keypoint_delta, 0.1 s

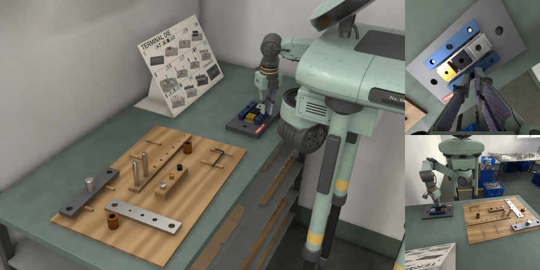R 238 793 1411, 0 100 0, 93 0 36, 9. Base. Camera 1707, 0 54 84, 100 -1 0

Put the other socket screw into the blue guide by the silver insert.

R496500500507500513493500487 B500500500
